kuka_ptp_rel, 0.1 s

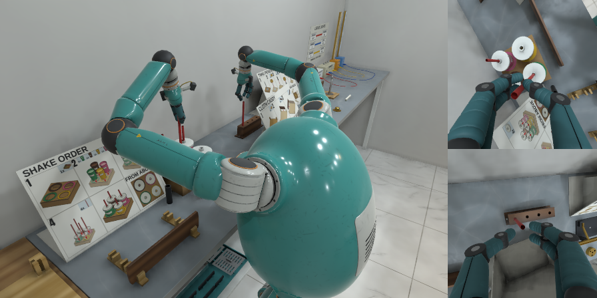R joints 90 87 -67 73 -95 91 -78, 528 -559 227, 17 -23 -96, -11 -97 22, 22, tips 0 -20 145, 12 19 146, -12 19 147. L joints 104 38 -50 89 97 -94 41, 469 -35 297, 10 -34 -94, -80 53 -28, 1, tips 0 9 146, 12 -7 146, -12 -11 148. Torso joints 469. Base. Camera -253 699 722, 51 -71 -48, -81 -58 0

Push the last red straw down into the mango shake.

R: PTP_REL {A1 -1.00, A2 -0.26, A3 -0.19, A4 -0.13, A5 -0.06, A6 -1.20, A7 0.09}
R: GRIP(21.8)
L: PTP_REL {A1 -0.48, A2 0.03, A3 -0.13, A4 0.51, A5 -0.31, A6 0.32, A7 0.17}
L: GRIP(0.0)
